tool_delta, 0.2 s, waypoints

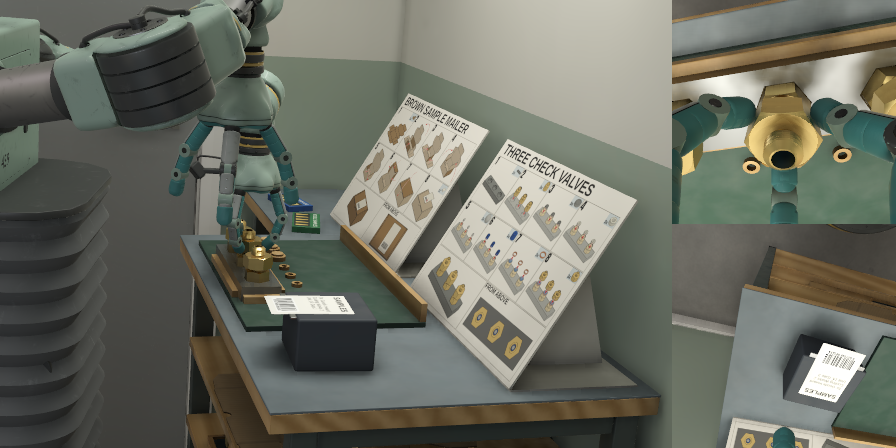R -103 316 1316, 0 100 0, 0 0 100, 142, tips 0 -82 147, 71 41 147, -71 41 147. L -108 499 1781, 0 100 0, -58 0 81, 39, tips 0 27 147, 24 -14 147, -24 -14 147. Base. Camera 572, 2 25 97, 100 -7 0

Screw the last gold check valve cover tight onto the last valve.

R500500500500500500500 L500500500500500598483t500490496i489507496m513507494 B500500500
